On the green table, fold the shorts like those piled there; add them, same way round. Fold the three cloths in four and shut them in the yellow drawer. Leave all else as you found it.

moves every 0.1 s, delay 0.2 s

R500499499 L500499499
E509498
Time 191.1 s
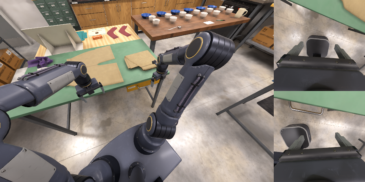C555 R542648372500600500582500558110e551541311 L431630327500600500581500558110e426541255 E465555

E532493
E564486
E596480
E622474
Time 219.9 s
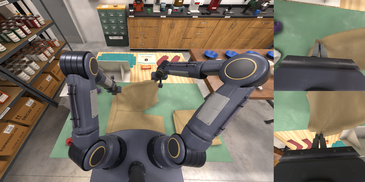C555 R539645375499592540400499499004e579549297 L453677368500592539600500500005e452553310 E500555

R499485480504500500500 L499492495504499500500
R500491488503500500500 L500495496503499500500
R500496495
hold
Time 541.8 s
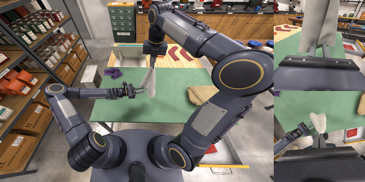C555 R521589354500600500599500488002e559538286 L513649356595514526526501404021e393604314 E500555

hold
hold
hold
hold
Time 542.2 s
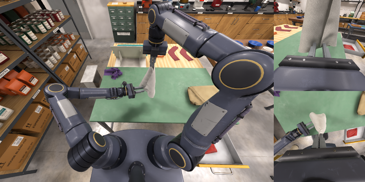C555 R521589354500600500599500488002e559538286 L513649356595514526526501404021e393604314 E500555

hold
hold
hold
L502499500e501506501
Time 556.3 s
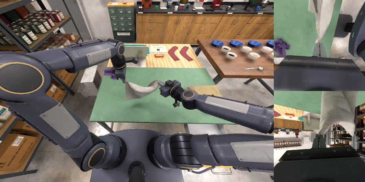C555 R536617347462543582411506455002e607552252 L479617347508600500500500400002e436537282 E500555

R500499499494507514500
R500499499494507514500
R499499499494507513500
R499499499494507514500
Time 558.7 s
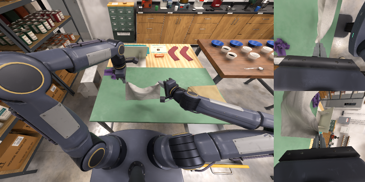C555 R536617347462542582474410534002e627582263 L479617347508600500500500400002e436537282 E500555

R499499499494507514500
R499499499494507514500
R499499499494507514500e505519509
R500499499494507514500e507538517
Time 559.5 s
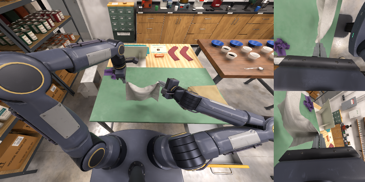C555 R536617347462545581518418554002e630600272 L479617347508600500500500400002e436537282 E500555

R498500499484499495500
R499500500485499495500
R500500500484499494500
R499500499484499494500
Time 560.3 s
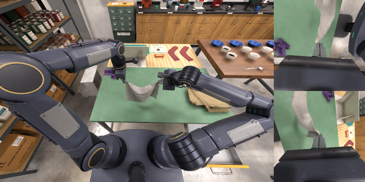C555 R536618348471583549507451587002e621581283 L479617347508600500500500400002e436537282 E500555

R500499499484499494500
R500499498484499494500
R499498498484499495500e484495522
R499498498484499495500
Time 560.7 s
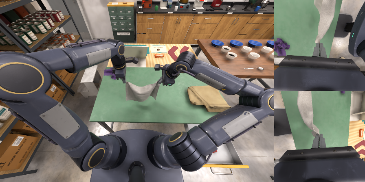C555 R536617347478593529503471596002e615577289 L479617347508600500500500400002e436537281 E500555

R500498498488499495500
R500498498494500497500
hold
hold
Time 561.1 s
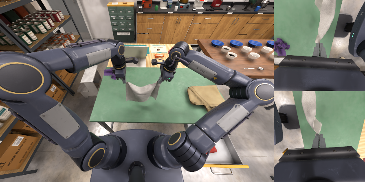C555 R536617347485598509500491600002e609574298 L479617346508600500500500400002e436537281 E500555

hold
hold
hold
R500500499
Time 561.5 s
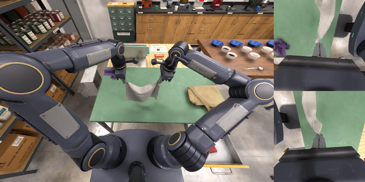C555 R536617347485598509500491600002e608574298 L479617346508600500500500400002e436537281 E500555

hold
hold
R499500499
hold
hold
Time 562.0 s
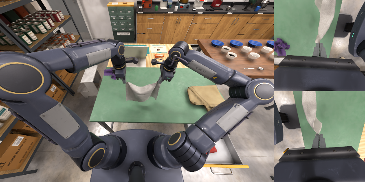C555 R536617347485598509500491600002e608574298 L479617347508600500500500400002e436537281 E500555

hold
hold
hold
hold
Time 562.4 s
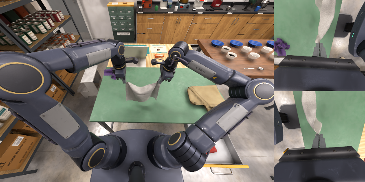C555 R536617347485598509500491600002e608574298 L479617347508600500500500400002e436537281 E500555

R501501497 L498501497
R503503496 L496503496
R503504496 L495504496
R502504496 L496504496
R502504496 L496504496
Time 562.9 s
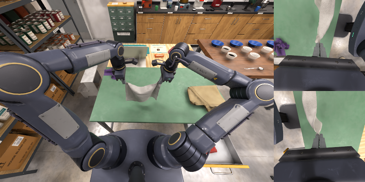C555 R537618346485598509500491600002e609575298 L478618346508600500500500400002e436536281 E500555

R503504496 L496503496
R503504495 L496503496500500499500
R503503495 L496503496
L497502498
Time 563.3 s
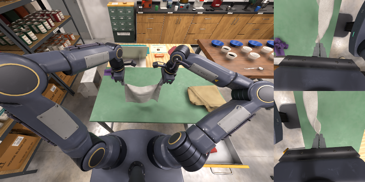C555 R538621345485598509500491600002e611575296 L476620344509600500500500400002e434536280 E500555

R500500499
hold
hold
hold
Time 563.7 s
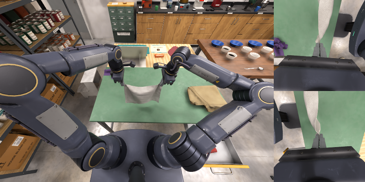C555 R539621344485598509500491600002e611576295 L476621344509600500501500400002e434536280 E500555

hold
hold
hold
R500508500e502508504 L499505500
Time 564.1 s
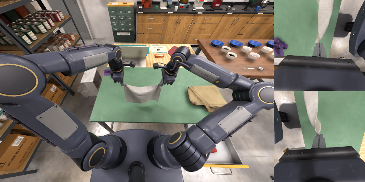C555 R539621344485598509500491600002e611576295 L476621344509600500501500400002e434536280 E500555

R501516502 L498511502e505501504
R502519503 L498514503
R502518503 L498514502
R502518502 L498514502501500501500
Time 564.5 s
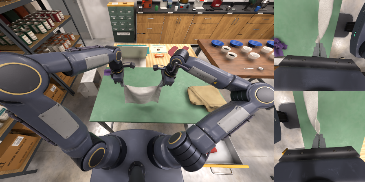C555 R539627346485598509500491600002e612579297 L475625345509600500500500400002e436537281 E500555

R501518504 L498514504
R501516508 L498513508
R499513511 L499513512
R499512513e497512512 L500512514
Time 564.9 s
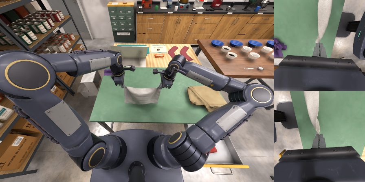C555 R540634348485598509500491600002e613581298 L475630347508600500501500400002e437537284 E500555

R500512513500500500500 L499512513
R500513513 L499513513
R499512513 L500512512
R499512512 L500513512
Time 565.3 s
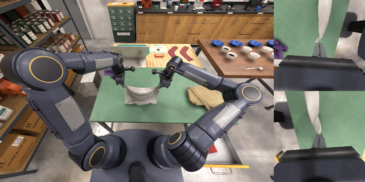C555 R540641354485598508500492600002e612587303 L475637354508600500501500400002e439541292 E500555

R500513512 L499513513
R499513513 L499513513
R499512513 L500513513
R500513512 L500513512
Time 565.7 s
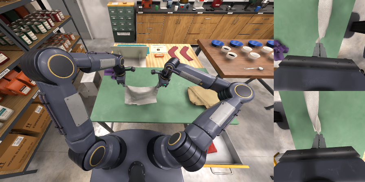C555 R540647361485598508500491600002e610591306 L475643360508600500501500400002e441545299 E500555

R500513513e496514510 L499513512
R499513513 L499513513
R499513513 L499513513
R500513512 L500513513
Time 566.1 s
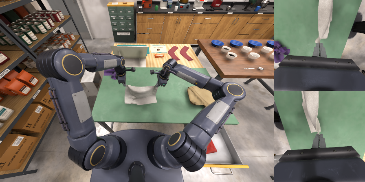C555 R540653367485598508500491600002e608596310 L475650366508600500500500400002e443549305 E500555

R500512512 L500513513
R499512513 L499512513
R499513513 L499512513
R499512513 L500513513
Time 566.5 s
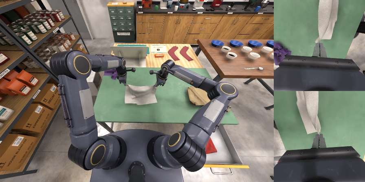C555 R540659372485598509500491600002e607599313 L475655372508600500500500400002e445553310 E500555

R500511513 L500512513
R500512514500500500500 L499512514
R499512514 L499512514
R499512513 L499512513
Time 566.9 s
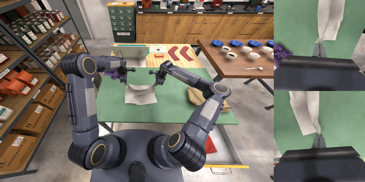C555 R540665379485598508500491600002e603603317 L475661379508600500501500400002e446560317 E500555

R500512513 L499512513
R499512513e491513508 L500512513
R499511512e491514508 L500512512
R500507507e494508505 L499507507
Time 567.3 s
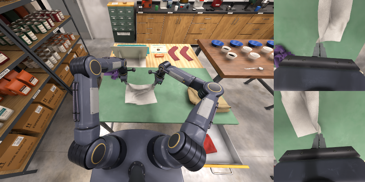C555 R540670385484598509500491600002e600606320 L475666384508600500501500400002e447565320 E500555

L499501502
hold
hold
hold
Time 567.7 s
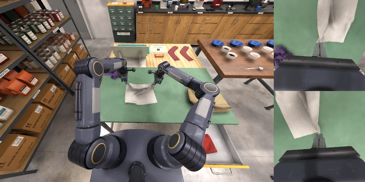C555 R540673388485598509500491600002e598609321 L474669387508600500501500400002e448569323 E500555

hold
R499499499
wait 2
R500498503 L499499503
R501498507 L498499508500500499500
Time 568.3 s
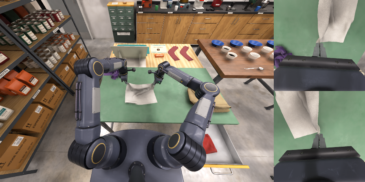C555 R540673388485598509500491600002e598609321 L475669387508600500501500400002e448569323 E500555

R501498509 L498499509
R501498509 L498499509
R501497509 L498498509
R501497509 L498499509
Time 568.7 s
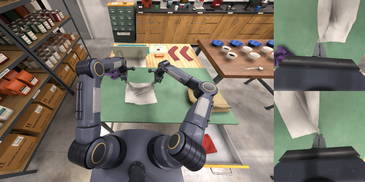C555 R540672392485598509500491600002e596609323 L474669391509600500501500400002e448572325 E500555

R501498509499500500500 L498499509
R501498508 L498499508
R500498504 L498499504
L499499500
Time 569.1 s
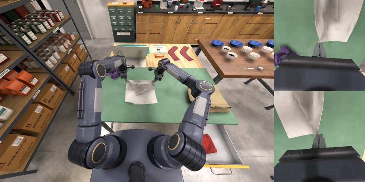C555 R541672396484598508500492600002e593610324 L473668395509600500501500400002e448575326 E500555

hold
hold
hold
hold
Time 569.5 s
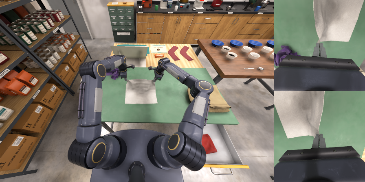C555 R541671396485598508500492600002e592610325 L473668396509600500501500400002e449576327 E500555

hold
R500499492501500500500 L500499492501500500500
R500499485503500500500 L500498485502500500500
R501499482503500500500 L500497482503501500500
R501499482502500500500 L500498482503501500500
R500500483502500500500 L499499483503500500500
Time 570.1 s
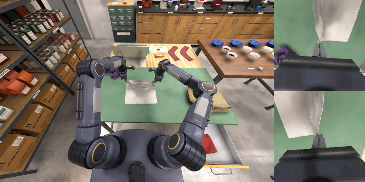C555 R541671392485598511500489599002e595609323 L473668392509600502501502400002e448573325 E500555

R500500483502500499500 L499499483503500500500
R500500483502500499500e511500491 L500500482503500500500
R499501484502500500500 L500502482503500500500
R500502485502500500500 L499503483502500500500
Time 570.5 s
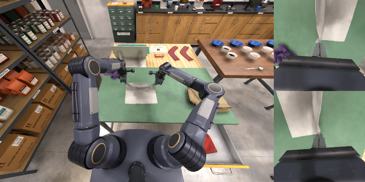C555 R542672385486598514500486599002e601607319 L473668385509599507500507400002e446565320 E500555

R499502485 L499503483502500500500
R499502484501500500500 L500503482502500500500e502490493
R500503484502500500500 L500502483502501500500e503491493
R500505485502500500500 L499505483502501500500
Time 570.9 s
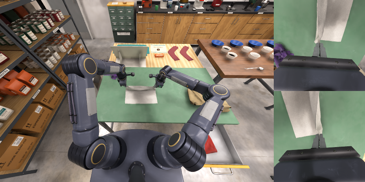C555 R541673379485598517500483599002e606606315 L473669378509599510501510401002e445560316 E500555

R499507487502500500500 L499508485503500500500
R499508488 L500509486
R500508488501500500500 L500510486502500500500
R500508488502500500500 L499510486502500500500
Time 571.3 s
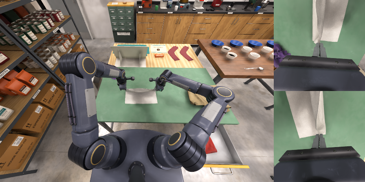C555 R542676372486597520500480598002e610606311 L473673370509599514500514401002e447557313 E500555

R499508487 L499510486503500500500
R499508488502500500500e507507494 L499509486
R500508489 L500510486502500500500
R499510489502499500500 L500512488503500500500
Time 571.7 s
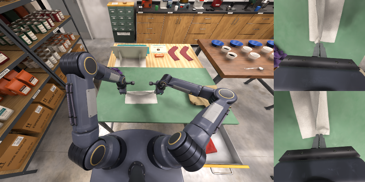C555 R542680367486596522501477597002e612608309 L473678364509598517500517402002e449556313 E500555

R499511489502500500500 L499513489503500500500
R499510490502500500500 L499512489
R500510490502500500500 L499512489502500500500
R500511490502500500500 L500513489503501500500
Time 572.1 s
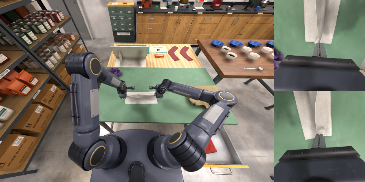C555 R542686363485596525500475597002e614611307 L473684360509598521501521402002e452557314 E500555

R499511490502500500500 L500512489503500500500
R499511491503500500500 L499513490504500500500
R499511492503500500500 L499514492504500500500
R500511493503500500500 L500514492504500500500
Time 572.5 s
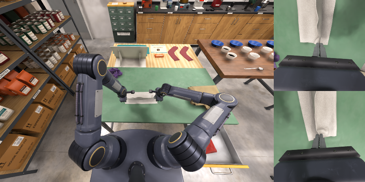C555 R542691359485595528500471596002e616614305 L473690355509596525500525403002e458560315 E500555

R499511493504500500500 L500513493505500500500
R499506495 L499508496
hold
hold
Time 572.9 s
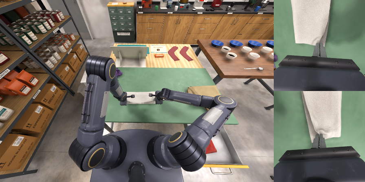C555 R541695357485593532500467595002e617617304 L473695353508595530500531405002e466563317 E500555

hold
hold
R500501498 L499501498
R501503497 L499503498
R501504497 L498504498501500499500
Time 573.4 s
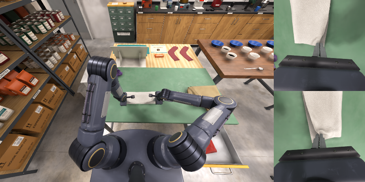C555 R542695357485593532500467595002e617617304 L473695353508595530500530405002e466563317 E500555

R501504497500499500512 L498504498501500499512
hold
hold
hold
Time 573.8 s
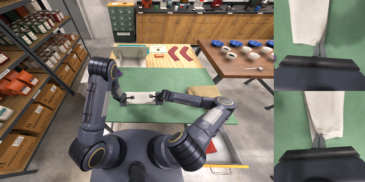C555 R542697356485593532500467595002e617618303 L473697352509595531501531405002e466565318 E500555

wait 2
R499499499
L499499498
R499499497 L499499497
R499499494 L499499496
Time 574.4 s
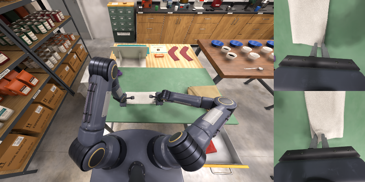C555 R542697356485594532500468595014e617618303 L473697352509595531500531405014e466565318 E500555

R500499491 L499499494
R500499490 L499500492
R500499490e505504494 L499500492
R500499490e505504494 L499499492
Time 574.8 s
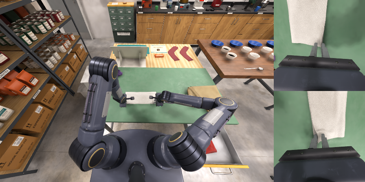C555 R542697353485594532500468595014e618618302 L473697350509595531500531405014e466565318 E500555

R500499489 L499499492
R500499489 L499499492
R500499490 L499500493
R500499490 L499500492
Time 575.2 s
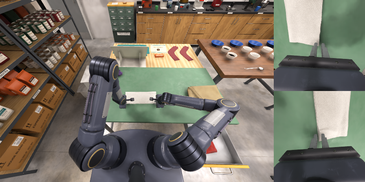C555 R543696349485593532500468595014e619618300 L473696347509595531500531405014e468564317 E500555

R499500490 L498500493
L499499495
R499499498
hold
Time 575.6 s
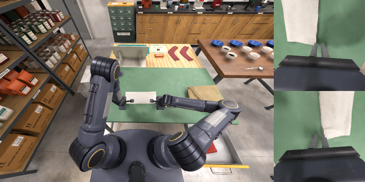C555 R543697345485594532500468595014e621618298 L472697345509595531500531405014e469563316 E500555

hold
R500485497 L497485497500499500500
R501473496500499500504 L495472495499497501500
R501478499499493498500 L492474495497493500500
R501488504498488496507 L488481497495488499500
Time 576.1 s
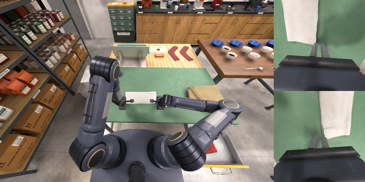C555 R543692344485594532499468595014e621613297 L472692344509595531502531405014e467558312 E500555

R500493508497486495500 L486485499495485499500
R500494507497486495511e495490507 L487485499495484499500
R501494506498486495500 L487484498495485499500
R501494507498486495504 L487484497495485499500
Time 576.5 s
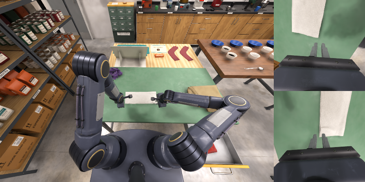C555 R544687346485595527484471594021e620607299 L468685343505596526517525405014e462552308 E500555

R501494507497486494500 L487485497494485498500
R501494507497486494503 L487486498494485498500
R501494507497485495500 L487485498495485499500
R502494507497485495503 L487484497495485499500
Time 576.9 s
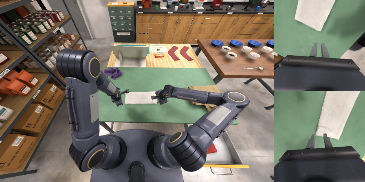C555 R544685350488597519459477588032e616602304 L461677342502598518542516410014e454546302 E500555

R502494507498486495500e493498508 L488485498495485499500
R501495507498486495500e494501508 L486486499495485499500
R500499507498485496500 L484487500497486499500
R499504506499485498500 L481489501498486499500
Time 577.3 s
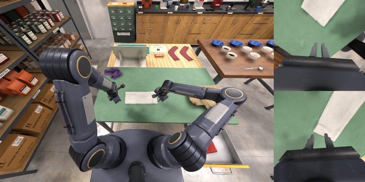C555 R545682354491599513439484578035e613600307 L456671342500599510562508422014e451543297 E500555

R499506506499485499500 L481490502498485500500e498498496
R500506507499484498500 L481490502498485500500e500498497
R500505507499484498500 L481490503499486499500
R499505506499484499500 L479490503499486499500
